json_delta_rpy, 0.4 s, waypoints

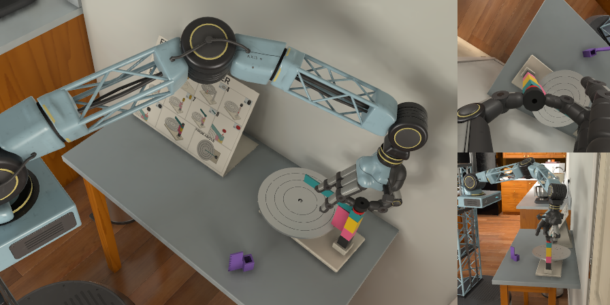R 769 -450 1024, -14 2 -99, -66 74 12, 32, tips 0 -28 157, 30 94 176, 0 27 160, -30 107 171. Base. Camera 16 -740 2026, 45 48 -76, 77 -64 6

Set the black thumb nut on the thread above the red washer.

{"arm": {"position": {"x": 2.1, "y": 1.4, "z": -1.7}, "rotation": {"roll": 0.0, "pitch": 0.2, "yaw": 0.3}, "grip": 0.98, "thumb": {"thumb_x": 0.0, "thumb_y": -59.0, "thumb_z": 21.0}, "index": {"index_x": 0.0, "index_y": -3.3, "index_z": 2.3}, "middle": {"middle_x": 0.0, "middle_y": 62.3, "middle_z": 17.8}, "ring": {"ring_x": 0.0, "ring_y": -11.8, "ring_z": 5.9}}, "base": {"forward": 0.1, "left": 0.0, "turn_left": 0.1}}
